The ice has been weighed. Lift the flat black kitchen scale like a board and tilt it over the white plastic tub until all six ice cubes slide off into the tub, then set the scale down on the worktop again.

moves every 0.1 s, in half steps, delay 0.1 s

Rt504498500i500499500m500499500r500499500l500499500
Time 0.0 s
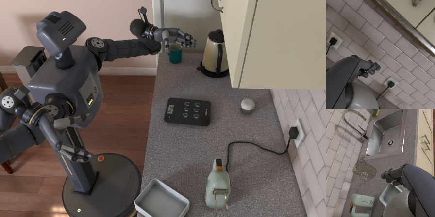C545 R443646376592532522508541409096t515488623i521606624m504606625r487607622l472604602e339670361 L514654495544519412410505456096t515512623i521394624m504394625r487393622l472396602e480707578

Rt516493497i501500500m500486501r500491501l500491505
Rt516494497i501486503m500484501r499484503l498487506
Rt515496497i501484503m499484500r498484502l499487505
Rt511498498i500484503m500486500r499484501l498497501
Rt508499499i499484501m500488500r500485500l498505498
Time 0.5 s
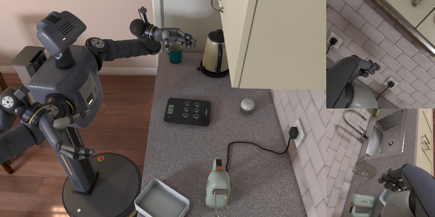C545 R443646376592532522508541409091t535481620i522590628m503586626r486588624l471588610e339670361 L514654495544519412410505456096t515512623i521394624m504394625r487393622l472396602e480707578

Rt508500499i499484500m500489500r501485499l498505498
Rt513500497m500489500r501486498l498505498
Rt515500496i500492499m500489499r501490498
Rt516501495i500494499m500492499
Rt516501494i500495498
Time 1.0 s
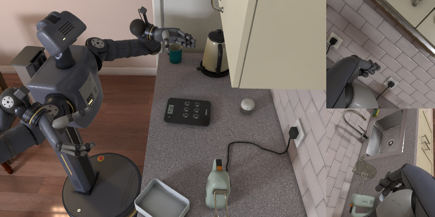C545 R443646376592532522508541409073t555482615i521571627m504569625r487568622l470591609e339670361 L514654495544519412410505456096t515512623i521394624m504394625r487393622l472396602e480707578

Rt515502494
Rt514502493i500498499
Rt514503492
R500496500t513502492 L500496500
R500484500t510502494e500484500 L500484500e500484500
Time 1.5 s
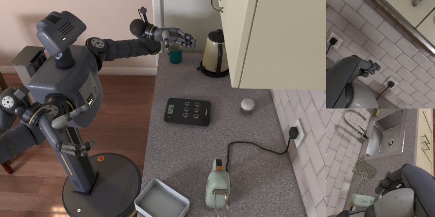C545 R443646376592532522508541409068t576485605i521567625m504568625r487568622l470591609e339670361 L514654495544519412410505456096t515512623i521394624m504394625r487393622l472396602e480707578

R500468500t509502494e500468500 L500468500e499468502
R500456500t511503492e500456500 L500456500e500456500
R499446502t512504490e503450499 L497448501e506450495
R499450502t511504490e503454499 L500450500e506454495
R500458500t511505489e501460498 L500458500e501458498
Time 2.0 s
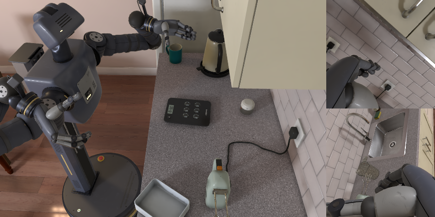C545 R443635376592532522508541409063t595490591i521567625m504568625r487568622l470591609e340658361 L513642495544519412410505456096t515512623i521394624m504394625r487393622l472396602e481695577

R500458500t510505489e500460500 L500460500e497458501
R500458500t509504489e500458500 L500458500e499458502
R500462500t508505489e497460501 L500460500e500460500
R500460500t508505489e500460500 L500460500e500460500
R500460500t507505489e500462500 L500460500e499462502
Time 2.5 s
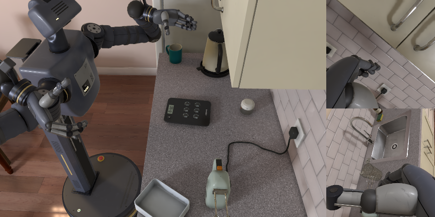C545 R443624376592532522508541409055t610498573i521567625m504568625r487568622l469591609e340648361 L513631495544519412410505456096t515512623i521394624m504394625r487393622l472396602e481684577

R500468500t506505489e497466501 L500468500e495468503
R500484500t506506487e495480503 L500484500e492482506
Rt506506487
Rt504505489
Rt504506489
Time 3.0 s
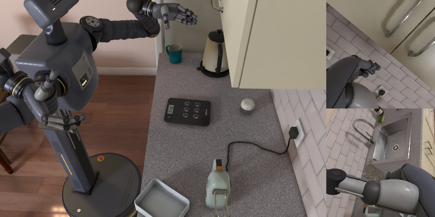C545 R443620376592532522508541409046t620506554i521567625m504568625r487568622l470592608e339643361 L513627495544519412410505456096t515512623i521394624m504394625r487393622l472396602e480680578

Rt503507488l500501499
Rl500499500
Rl500498501e517510484
Rl501495502e542524465
Rl501496501e562530454
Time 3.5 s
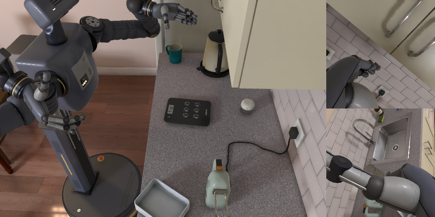C545 R443619376592532522508541409039t623513542i521567625m504568625r487568622l470592608e343645358 L513627495544519412410505456096t515512623i521394624m504394625r487393622l472396602e480680578

Rl500501500e566530456
Rl499504499e562526463
Re560522468 L499500502
Re552518474
Rl500499500e546512481
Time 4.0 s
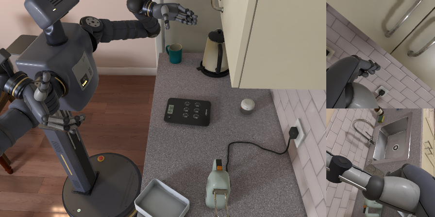C545 R443619376592532522508541409039t623513542i521567625m504568625r487568622l470593608e359652349 L514627495544519412410505456096t515512623i521394624m504394625r487393622l472396602e480680578

Re541510483
Rl501498501e532510485
Rl501496501e526504491
Rl501497501e519502493
Rl500499500e514502494
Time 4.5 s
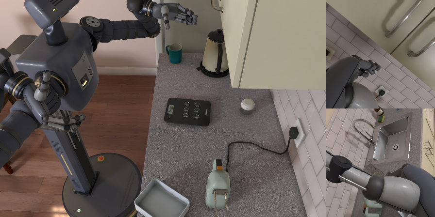C545 R443620376592532522508541409039t623513542i521567625m504568625r487568622l471588609e367654346 L514627495544519412410505456096t515512623i521394624m504394625r487393622l472396602e480680578

Rl500499500e512502495
R503502503l500499500
R508504509496498501500l500498500
R519510520491494501500l501498500
R532512533487490502500l501498500
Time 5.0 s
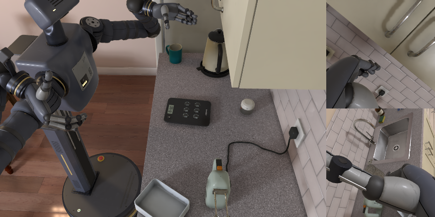C545 R445621378592533523509538408039t623513542i521567625m504568625r487568622l471586609e370654345 L513627495544519412410505456096t515512623i521394624m504394625r487393622l472396602e480680578

R544510539484488505500l501497500
R557502539481486507500l500497500e563470492
R567500542479486506500l500497500e573460495
R569500547478486504500l501497500
R572508552478484504500
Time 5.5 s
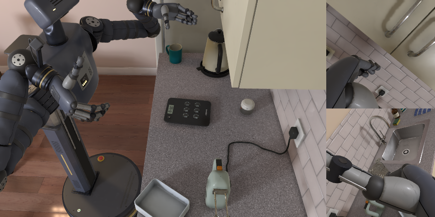C545 R460622389587542527519522404039t623513542i521567625m504568625r487568622l472581609e387645343 L514627495544519412410505456096t515512623i521394624m504394625r487393622l472396602e480680578

R575514555478484504500
R576522559479486506500
R577530564479486506500
R575540567480484504500
R573548569478484504500
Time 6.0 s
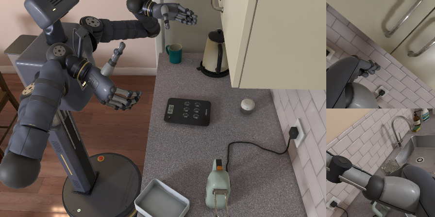C545 R480629405580552530533504406039t623513542i521567625m504568625r487568622l473580609e412639347 L514627495544519412410505456096t515512623i521394624m504394625r487393622l472396602e480680578

R566556571478486504500e585494531
R560562571480486504500e581498536
R551568570480484504500e574504538
R546574569479484506500
R536576566477486506500
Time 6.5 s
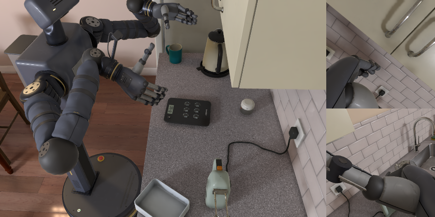C545 R494645422574560530544489411039t623513542i521567625m504568625r487568622l473580609e429639354 L514627495544519412410505456096t515512623i521394624m504394625r487393622l472396602e480680578

R527578561478486504500
R518576558480484504500e551520537
R511576554479484506500e546518535
R514572550479486506500e545516537
R524566549479486506500e544516541
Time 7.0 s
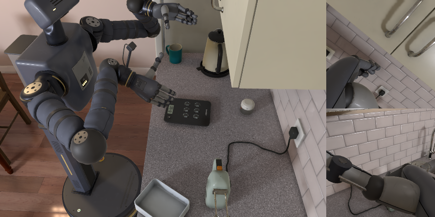C545 R501668439566570526558474423039t623513542i521567625m504568625r487568622l473580609e448645367 L514627495544519412410505456096t515512623i521394624m504394625r487393622l472396602e480680578

R538564554477484506500e543514543
R547562557478484504500e544512553
R551562560480486504500
R551564560479486506500
R551564560479484506500
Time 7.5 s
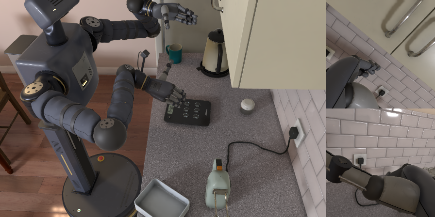C545 R512685454560578519569463438039t623513542i521567625m504568625r487568622l473580609e460649381 L514627495544519412410505456096t515512623i521394624m504394625r487393622l472396602e480680578

R551566558480484504500e534518559
R553568558480484504500e532522560
R553570558480486504500e531536562
R551572560479486506500e526538565
R551572560477484506500e523530568
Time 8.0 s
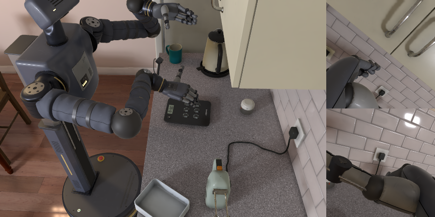C545 R526704470553584511579456457039t623513542i521567625m504568625r487568622l473580609e468657398 L514627495544519412410505456096t515512623i521394624m504394625r487393622l472396602e480680578

R552574560478484504500e520530571
R553574558480486504500e517528574
R548572555482486505500
R543564549484488503500e503546558
R532548537487490502500e498554546
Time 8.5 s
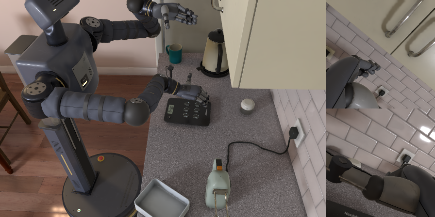C545 R539724484549587502585453476039t623513542i521567625m504568625r487568622l473580609e472666416 L514627495544519412410505456096t515512623i521394624m504394625r487393622l472396602e480680578

R522532524491494501500e496542528
R512518510e495524509
hold
R501500498500500500500
hold
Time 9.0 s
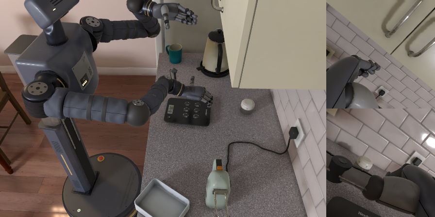C545 R542728488548588499586453481039t623513542i521567625m504568625r487568622l473580609e471672420 L514627495544519412410505456096t515512623i521394624m504394625r487393622l472396602e480680578

hold
R515518500499500496500e494530506
R535548502499500489500e483572520
R539576504498502485500e469602532
R530586503499502483500e461606538
R512574502498500487500e461584530
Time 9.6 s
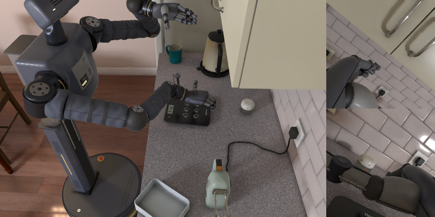C545 R549739488554584498582446481039t623513542i521567625m504568625r487568622l473580609e466690426 L514627495544519412410505456096t515512623i521394624m504394625r487393622l472396602e480680578

R493546502499500491500e472552514
R480520502500500494500e483530501
R475508505e488522492
R469502507500498500500m501499500e488524486
R457502510500496500500m501497500e481530480
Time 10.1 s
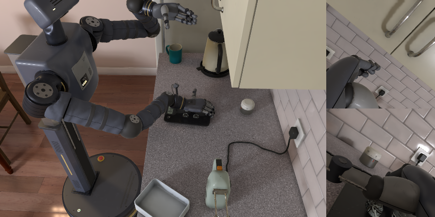C545 R546748489559580497579441481040t623513542i521568626m504569625r487569622l473580609e461700426 L513627495544519412410505456096t515512623i521394624m504394625r487393622l472396602e480680578

R440502513500496500500i500497499m501495499r500498499e474540477
R426502515500494500500i500496499m500493499r500497498e463550478
R424502516500494500500i499496499m500492498r500496498e456554480
R429502513500494500500i499496499m499491497r500497498e464542482
R440504511i499498500e477526487
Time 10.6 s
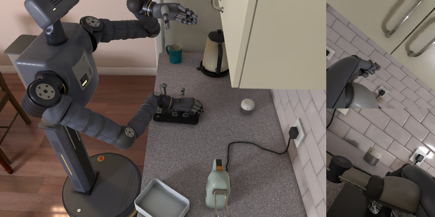C545 R530748492560580500579441485038t623513542i521566625m504567626r487566621l473580609e452711421 L513627495544519412410505456096t515512623i521394624m504394625r487393622l472396602e480680578

R453504509499496502500i500501501m499494497r501501501e486514490
R464504508i501503501m500496497r501503502e492510493
R471504506501498503500i502505501m501498498r501504503e494508494
R476504503i502504500m502500500r500504502e493506496
R478502504m502501501r499500500e495504496
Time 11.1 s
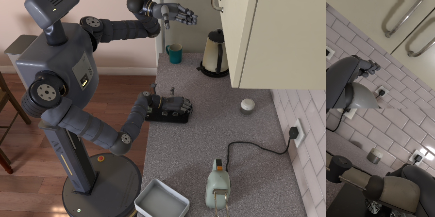C545 R520748494560580502580441487040t623513542i522569626m504567624r488570623l473580609e449713419 L514627495544519412410505456096t515512623i521394624m504394625r487393622l472396602e480680578

R478502504500498500500i500499499m501500502r499498499
R478502504i499495498m500498502
R478502504i498492498m499496501r500496498
R478502504499498502500i497490498m498492499r500495497
R480502502i497490499m498490496r500495497
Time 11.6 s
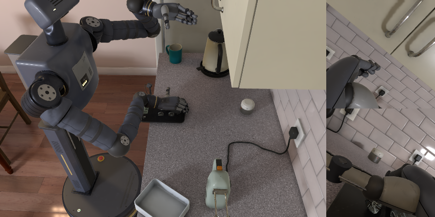C545 R515748495560580502580441488040t623513542i521567625m505570628r487568622l473580609e448715418 L514627495544519412410505456096t515512623i521394624m504394625r487393622l472396602e480680578

R483504501i498493500m498491496
R495496494499500496500i500498501m499493496r500499500
R513484485497500489500i503503502m501495497r501502502
R515458486494502479500i504507501m503500498r501503503e513486492
R502434492492502470500i503506500m502504501r500503502e515482498
